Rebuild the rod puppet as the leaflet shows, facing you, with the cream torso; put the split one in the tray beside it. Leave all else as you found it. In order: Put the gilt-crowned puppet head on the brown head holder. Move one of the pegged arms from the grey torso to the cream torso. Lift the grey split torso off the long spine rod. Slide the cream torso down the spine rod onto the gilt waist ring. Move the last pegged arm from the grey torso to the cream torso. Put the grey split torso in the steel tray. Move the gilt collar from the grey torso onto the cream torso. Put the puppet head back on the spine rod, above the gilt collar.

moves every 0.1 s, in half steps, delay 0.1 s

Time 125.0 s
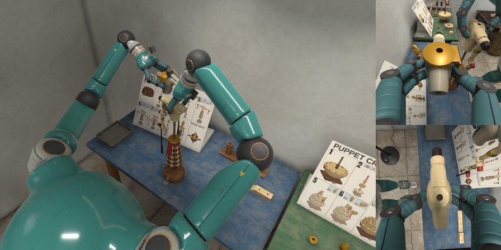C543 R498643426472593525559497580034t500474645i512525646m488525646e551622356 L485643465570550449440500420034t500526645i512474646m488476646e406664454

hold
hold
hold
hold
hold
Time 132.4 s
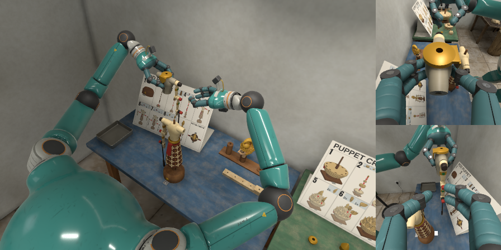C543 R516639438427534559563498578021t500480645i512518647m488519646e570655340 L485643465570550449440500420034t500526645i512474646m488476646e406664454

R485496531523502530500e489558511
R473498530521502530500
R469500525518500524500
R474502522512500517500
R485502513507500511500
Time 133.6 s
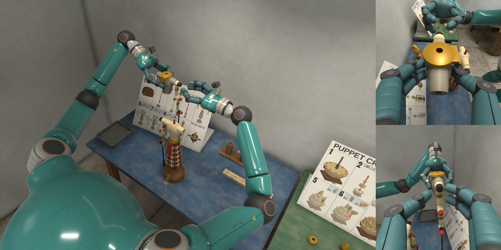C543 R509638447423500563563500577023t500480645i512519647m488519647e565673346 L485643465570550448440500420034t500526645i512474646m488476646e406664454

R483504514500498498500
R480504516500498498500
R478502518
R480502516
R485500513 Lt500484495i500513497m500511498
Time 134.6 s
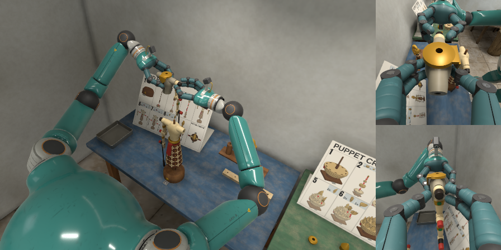C543 R502638453422501563563499578023t500480645i512519647m488519647e561672352 L485643465570550448440500420034t500526645i512474647m488476647e406664454

Rt500504500i500495500m500495500
Rt500504500i500495500m500495500
Rt500504500i500495500m500495500
Rt500504500i500495500m500495500
Rt500504500i500494500m500495500
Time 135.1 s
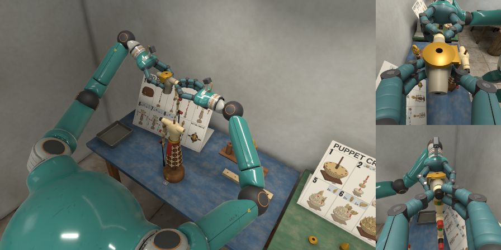C543 R502638453422501563563499578010t500485645i512512647m488512647e561672352 L485643465570550449440500420034t500526645i512474647m488476647e406664454

Rt500500501i500499500m500499500
Rt500505498i500496498m500495498
Rt500511495i500492496m500491496
Rt500515492i500489494m500489494
R498500500t500514493m500489495
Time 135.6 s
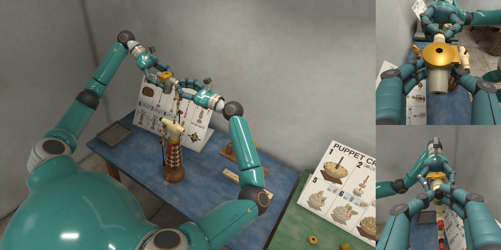C543 R502638453422501563563499578006t500487645i512510647m488510647e561672352 L485643465570550448440500420034t500526645i512474647m488476647e406664454

Rt500514494i500488495m500488495
Ri500487495
hold
hold
hold
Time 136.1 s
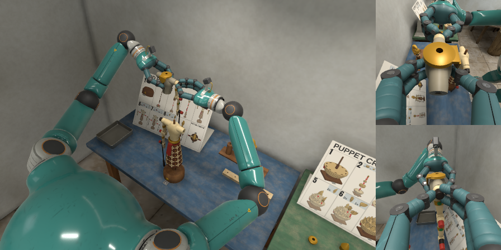C543 R502638453422501563563499578005t500488645i512510647m488510647e561672352 L484643465570550449440500420034t500526645i512475647m488476647e406664454

hold
hold
hold
R504500496
R511500491
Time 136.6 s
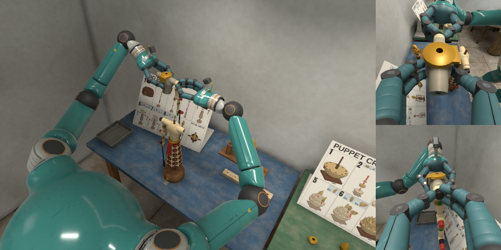C543 R502639453422501563563499578005t500488645i512510647m488510647e561672352 L484643465570550449440500420034t500526645i512475647m488476647e406664454

R519500486
R526500482
R530502477
R539504470e521502468
R554508461
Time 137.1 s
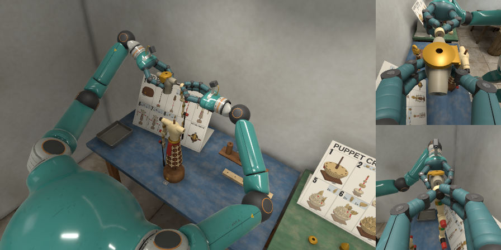C543 R509639448422501563563499578003t500489645i512508646m488510647e563674348 L485643465570550448440500420034t500526645i512475647m488476647e406664454

R565512452 L498502500
R569514448 L482512502500496500500
R567514448 L461524504500492500500
R557516449 L439540508500486500500
R547520450 L420552512500482498500
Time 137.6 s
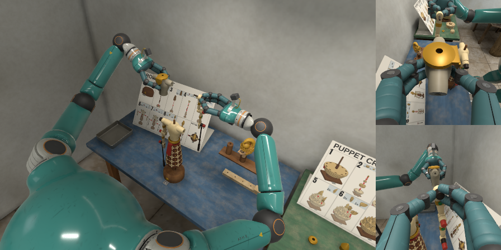C543 R526642435422501563563499578003t500489645i512507646m488510647e569677334 L479646466572550452444500417034t500526645i512475647m488476647e401667454

R533526449500500500500 L414556514498480498500
R517534447500502500500e514520439 L414556512498480500500
R499540446500504500500 L414558512500482500500
R487544447i500491496m500487494 L416558512500482500500
R479546446500502500500 L418560514500480502500
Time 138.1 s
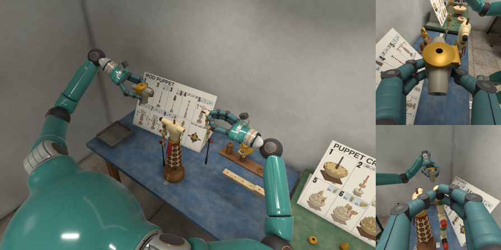C543 R531651421424501565565499576003t500489645i512507646m488510647e573683318 L456662469580549466461501408034t500526645i512475647m488476647e375680446

R475550447500504500500 L422564517500480502500
R471548451500504500500 L428568517500480500500e447548447
R470544459500504500500 L432572517500478500500e455552443
R468538481 L434576520500478502500
R468528501 L438578520500478502500
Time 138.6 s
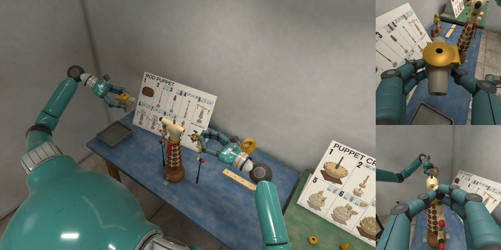C543 R524664408426502568568499574003t500489645i512507646m488510646e572691301 L436680474585549483480501402034t500526645i512475647m488476647e357693431

R473518511 L442580522500476500500
R479512514 L444582523500476500500
R487506509 L442582520500478500500
L444580521500478502500
L448580519500476502500
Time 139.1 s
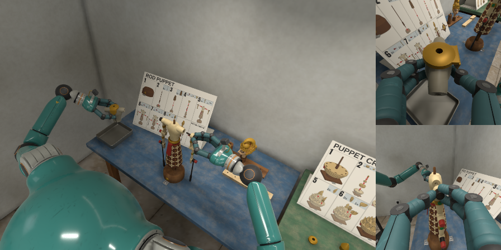C543 R518668410426502567567499574003t500489645i512507646m488510646e570694302 L420702480587549502502500400034t500526645i512475647m488476647e349704416

L456580518500478500500
L471576511500486500500
L485568505e512526481
L494554501
L500536500
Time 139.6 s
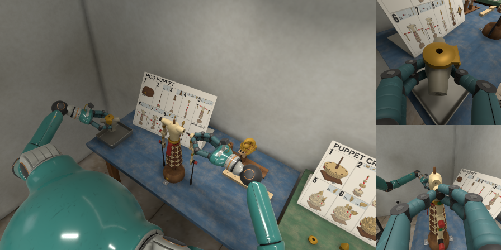C543 R518668410426502567567499574003t500489645i512507646m488510646e570694302 L412723484586549513515500401034t500526645i512475647m488476647e348712405

L500518500500500502500
hold
hold
hold
L500500500
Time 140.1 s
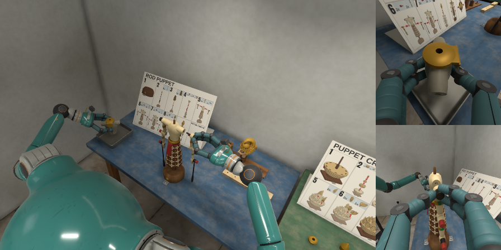C543 R518668410426502567567499574003t500489645i512507646m488510646e570694302 L412726484586550513515500401034t500526645i512475647m488476647e349714404

hold
hold
hold
hold
hold
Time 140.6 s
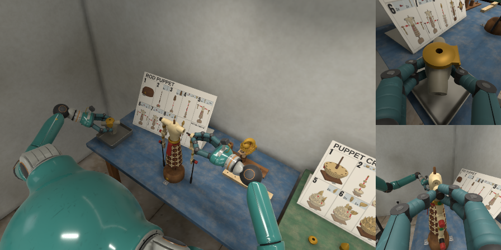C543 R518668410426502567567499574003t500489645i512507646m488510646e570694302 L412726484586550513515500401034t500526645i512475647m488476647e349714404

hold
hold
hold
hold
Lt500485495i500513495m500512496
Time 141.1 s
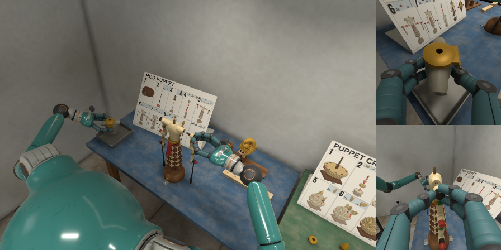C543 R518668410426502567567499574003t500489645i512507646m488510646e570694302 L412726484586550513515500401034t500526645i512475647m488476647e349714404

hold
R498498500
R494498501500502500500
R491500505
R491500505500502498500
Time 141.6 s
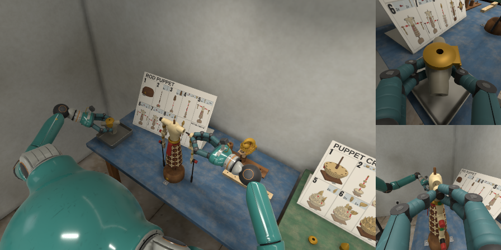C543 R517667410426502568568499574003t500489645i512507646m488510646e570693302 L412726484586550513515500401034t500526645i512475646m488476647e349714404

R491500505
R491500505
R491498507
R491498507
R491498505
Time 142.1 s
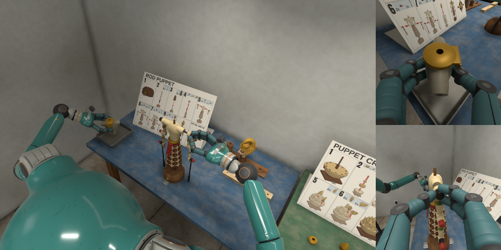C543 R515667412427502568568498573003t500489645i512507646m488510646e571693304 L412726484586550513515500401034t500526645i512475646m488476647e349714404

R491498505
R491498505
R491500505
R491500507
R491500507
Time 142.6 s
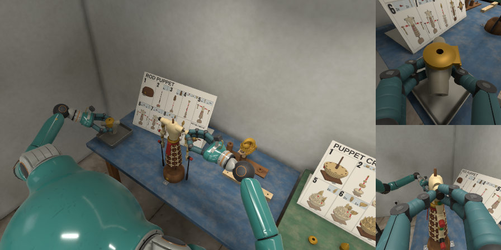C543 R513667414427502568568498573003t500489645i512507646m488510646e571692306 L412726484586550513515500401034t500526645i512475646m488476647e349714404

R491500505
R491500505 Li500512497
R491498505
R491500507
R491500507
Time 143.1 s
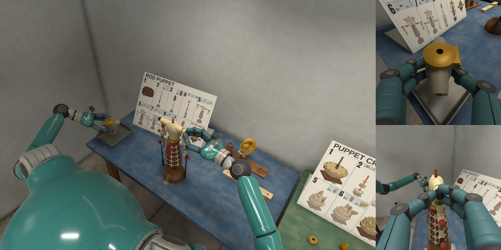C543 R510667415427502568568498573003t500489645i512507646m488510646e571692308 L412726484586550513515500401034t500526645i512475646m488476647e349714404

R491500507e503492506
R493500505
R500500498
hold
hold
